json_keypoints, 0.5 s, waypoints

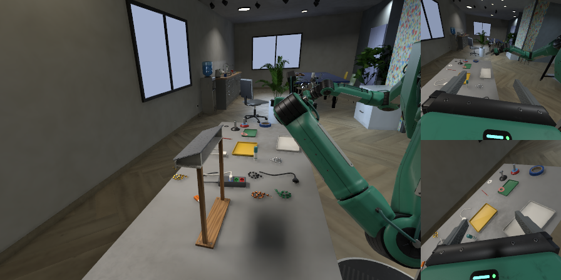R 638 -423 1136, 84 -13 -52, -30 -92 -25, 110. L 458 235 1270, 25 -96 -11, -97 -24 -7, 110. Base. Camera 230 1026 1433, 57 -74 -35, -80 -60 -5
{"right": {"points": [537.0, -407.5, 1198.4, 657.6, -363.0, 1152.4, 619.1, -482.8, 1119.5]}, "left": {"points": [428.2, 350.4, 1282.6, 394.9, 219.2, 1265.2, 520.8, 250.4, 1274.7]}, "base": [0.0, 0.0, 0.000]}

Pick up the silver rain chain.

{"right": {"points": [593.7, -267.3, 1072.6, 699.2, -227.7, 995.6, 654.5, -348.9, 981.7]}, "left": {"points": [428.3, 351.3, 1282.4, 395.0, 220.1, 1265.1, 520.8, 251.3, 1274.7]}}
